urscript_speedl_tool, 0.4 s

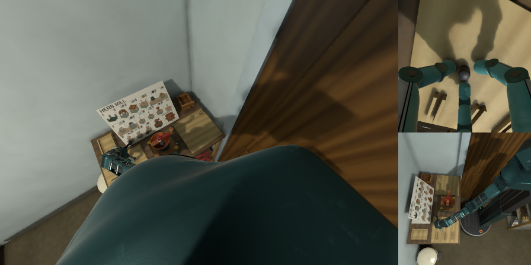R -459 854 228, 0 100 0, 46 0 -89, 31, tips 0 -24 153, 21 12 153, -21 12 153. Base. Camera 1681, 0 89 45, 100 0 0

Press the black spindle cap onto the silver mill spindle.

speedl(in_tool([0.000, 0.000, 0.002, 0.00, 0.00, 0.00]), a=5)
rq_move(210)
set_thumb([0.000, 0.010, 0.000])
set_index([-0.008, -0.006, 0.000])
set_middle([0.008, -0.004, 0.000])
set_base([0.000, 0.000, 0.000])
